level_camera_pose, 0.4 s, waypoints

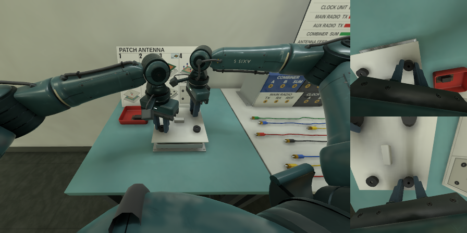R 79 313 381, 0 100 0, -24 0 97, 27. L -48 314 289, 0 100 0, -91 0 42, 25. Base. Head -16 42. Camera 1193, 0 67 74, 100 0 0
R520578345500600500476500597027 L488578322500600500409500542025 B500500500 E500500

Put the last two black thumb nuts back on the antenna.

R520579345500600500509501600020 L488579322500600500429500570021 E501500
